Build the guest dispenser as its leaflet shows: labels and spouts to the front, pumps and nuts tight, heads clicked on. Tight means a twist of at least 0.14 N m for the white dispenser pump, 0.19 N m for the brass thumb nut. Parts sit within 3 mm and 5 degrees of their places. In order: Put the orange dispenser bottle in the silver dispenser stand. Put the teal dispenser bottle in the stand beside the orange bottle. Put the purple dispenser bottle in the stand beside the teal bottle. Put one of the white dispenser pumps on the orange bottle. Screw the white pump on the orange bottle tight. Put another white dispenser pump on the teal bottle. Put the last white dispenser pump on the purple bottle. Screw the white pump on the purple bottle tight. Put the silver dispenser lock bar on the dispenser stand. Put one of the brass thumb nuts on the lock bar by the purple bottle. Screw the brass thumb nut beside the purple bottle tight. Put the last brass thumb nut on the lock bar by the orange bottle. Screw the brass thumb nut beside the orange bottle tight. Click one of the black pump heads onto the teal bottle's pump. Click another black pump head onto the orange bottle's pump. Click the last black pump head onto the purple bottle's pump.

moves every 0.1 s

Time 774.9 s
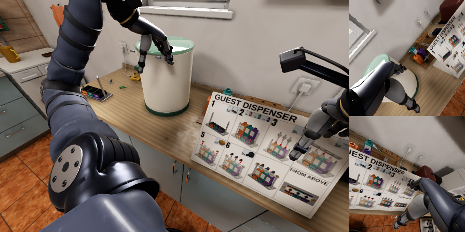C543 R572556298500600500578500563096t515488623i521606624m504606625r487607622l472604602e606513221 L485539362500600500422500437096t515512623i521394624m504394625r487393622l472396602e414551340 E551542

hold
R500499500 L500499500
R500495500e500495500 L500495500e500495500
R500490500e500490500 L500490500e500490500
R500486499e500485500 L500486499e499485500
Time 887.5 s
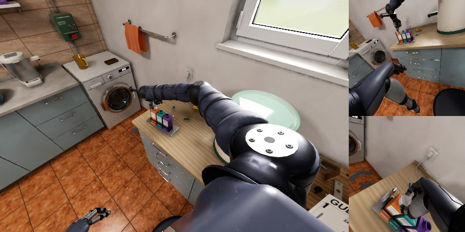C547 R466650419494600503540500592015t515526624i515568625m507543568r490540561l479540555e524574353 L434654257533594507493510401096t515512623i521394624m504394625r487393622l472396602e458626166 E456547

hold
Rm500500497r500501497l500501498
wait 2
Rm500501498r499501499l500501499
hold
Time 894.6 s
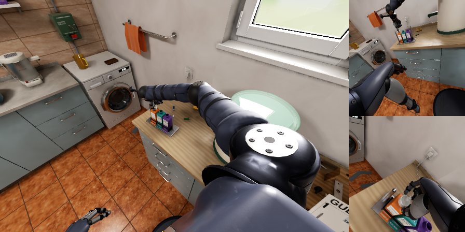C547 R466650419494600503540500592021t508522624i522572625m507543570r491540563l479540557e524574353 L434654257533594507493510401096t515512623i521394624m504394625r487393622l472396602e458626166 E456547

Rt487509500i512492500
Rt496510500i504491499
Rt506513500i496488498
Rt511514499i492486497
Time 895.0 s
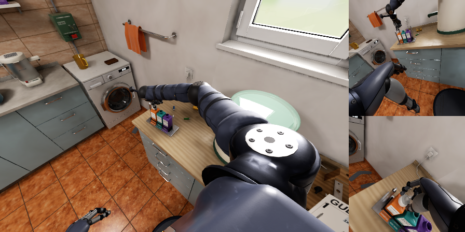C547 R466650419494600503540500592005t498533625i532561624m507543570r491540563l479540557e524574353 L434654257533594507493510401096t515512623i521394624m504394625r487393622l472396602e458626166 E456547

Rt512509499i493490497
Rt512508499
Rt512508499i493491496
Rt513509498i493491496
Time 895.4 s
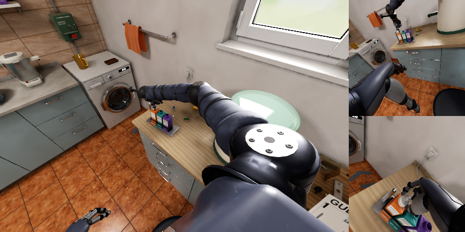C547 R466650419494600503540500592007t501530625i529562625m507543570r491540563l479540557e524574353 L434654257533594507493510401096t515512623i521394624m504394625r487393622l472396602e458626166 E456547

Rt513510497i492491496
Rt514512496i493490496
Rt513513496i493489496
Rt512515496i495488496
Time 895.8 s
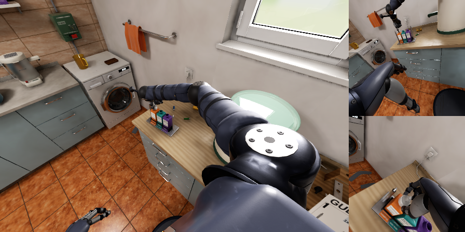C547 R466650419494600503540499592015t511525625i519566625m507543570r491540563l479540557e524574353 L434654257533594507493510401096t515512623i521394624m504394625r487393622l472396602e458626166 E456547

Ri496488496
Rt503501499i497502500
Rt500498499i498505500
Rt500496499i500505500
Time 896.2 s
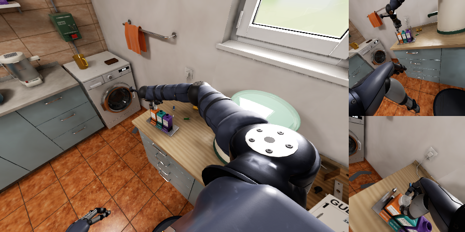C547 R466650419494600503540500592019t515523624i515570625m507543570r491540563l479540557e524574353 L434654257533594507493510401096t515512623i521394624m504394625r487393622l472396602e458626166 E456547

Rt496497500i504503500
R500500500t489500500i510500500e498497501
Rt484506500i515495500
Rt484509500i514492500
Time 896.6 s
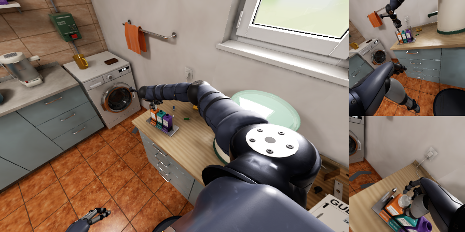C547 R466650419494600503540500592019t505523624i525571625m507543571r491540563l479540557e523574353 L434654257533594507493510401096t515512623i521394624m504394625r487393622l472396602e458626166 E456547

Rt492510500i507491500
Rt502511500i499489499
Rt510514499i493487497
Rt511513498i493487496
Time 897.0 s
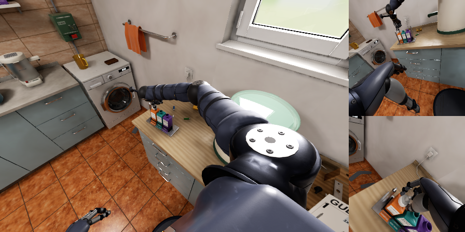C547 R466650419494600503540500592004t498533624i531561625m507543571r491540563l479540557e523574353 L434654257533594507493510401096t515512623i521394624m504394625r487393622l472396602e458626166 E456547

Rt512508500i493490497
Rt513507499i494491496
Rt513508499i493491496
Rt514509498i493491496
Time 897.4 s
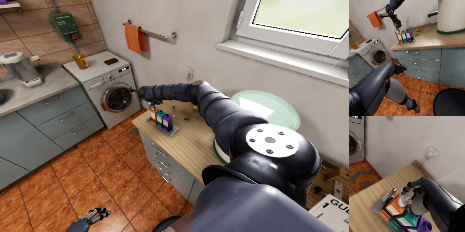C547 R466651419494600503540500592009t502530625i528563625m507543571r491540563l479540557e523574353 L434654257533594507493510401096t515512623i521394624m504394625r487393622l472396602e458626166 E456547

Rt514511497i492490496
Rt513512496i492489496
Rt512514496i493488496
Rt511515495i495488496
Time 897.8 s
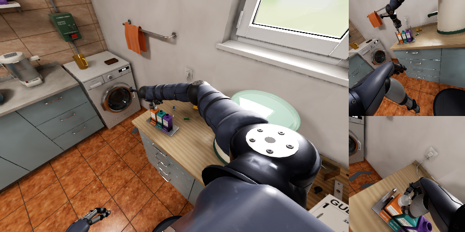C547 R466651419494600503540499592015t512525625i518567625m507543571r491540563l479540557e523574353 L434654257533594507493510401096t515512623i521394624m504394625r487393622l472396602e458626166 E456547

hold
Rt502499499i498503500
Rt500496499i499506500
R500500499t498497500i502505500
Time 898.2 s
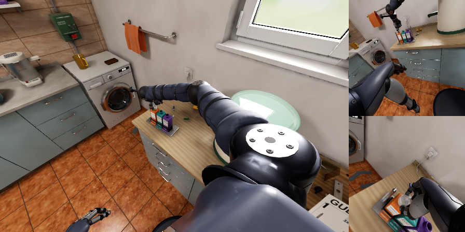C547 R466651419494600503540500592020t515522624i515571625m507543571r491540563l479540557e523574353 L434654257533594507493510401096t515512623i521394624m504394625r487393622l472396602e458626166 E456547

Rt492499500i508502500
Rt486503500i514497500
Rt483508500i515493500
Rt488509500i510491500
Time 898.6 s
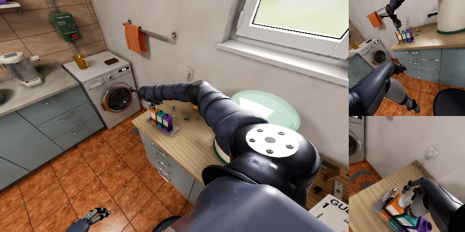C547 R466651419494600503540500592015t498526625i531568625m507543571r491540563l479540557e523574353 L434654257533594507493510401096t515512623i521394624m504394625r487393622l472396602e458626166 E456547

R500500500t498511500i502490499
Rt508513499i495488497
Rt511514498i492487496
Rt512508499i493490497
